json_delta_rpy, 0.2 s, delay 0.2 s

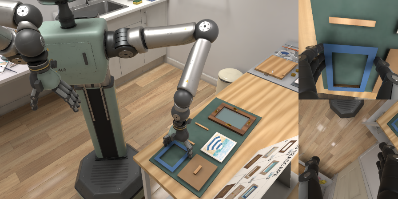R 411 3 400, 0 0 -100, 0 100 0, 126, tips 0 -75 145, 23 74 147, 0 74 147, -23 74 147. L 329 450 24, -1 -1 -100, 70 71 -2, 107, tips 0 66 144, 23 -58 146, 0 -58 147, -23 -58 146. Base. Camera 1032 339 904, -78 -1 -63, 3 100 -6

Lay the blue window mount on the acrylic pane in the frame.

{"left": {"position": {"x": -2.6, "y": 4.1, "z": 15.5}, "rotation": {"roll": 0.0, "pitch": 0.4, "yaw": 1.0}, "grip": 0.72}}
